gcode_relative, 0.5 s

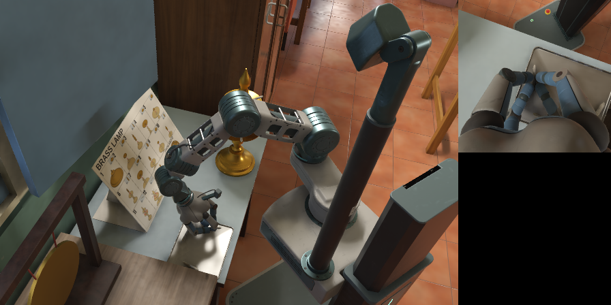R 292 273 26, -23 -42 -88, -32 88 -34, 13, tips 0 -17 158, 17 0 158, 0 15 157, -16 0 157. Base. Camera -376 748 1217, 55 -43 -72, -56 -83 7

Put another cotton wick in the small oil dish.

G91 G1 X0.8 Y-0.3 Z-1.0 A0.0 B0.0 C0.0 S3.7
M100 (middle) 0.0 -12.5 -5.6
M100 (ring) 10.4 0.0 -4.5
